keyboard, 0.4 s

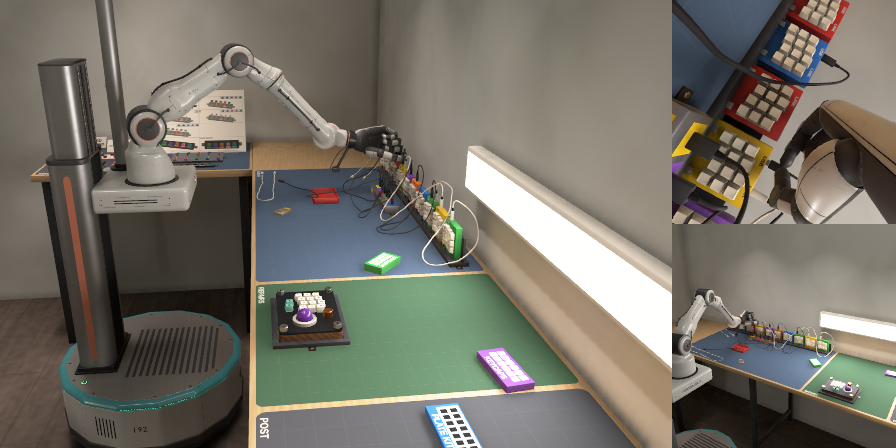R 250 526 2105, 85 20 -49, 49 3 87, 0, tips 25 54 156, 26 78 156, 9 64 89, -14 61 79, -31 60 72. Base. Camera 659, 0 35 94, 100 -1 0

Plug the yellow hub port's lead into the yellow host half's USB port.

> d1 r1 s1
